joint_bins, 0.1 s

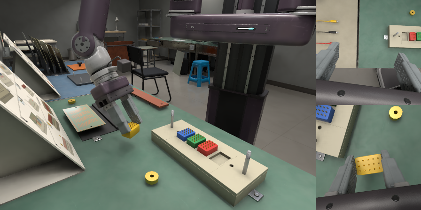R joints 3 53 39 70 54 41 28, 444 -93 80, -9 53 -84, 99 17 0, 43. L joints 63 -5 32 119 54 45 50, 301 378 352, 53 -23 -82, -40 -92 -1, 94. Torso joints 885. Base. Camera 749 232 324, -73 -56 -39, -62 79 2

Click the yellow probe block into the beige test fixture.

117 117 137 135 149 121 125 91 128 128 128 128 128 128 128 255 128 128 128 128
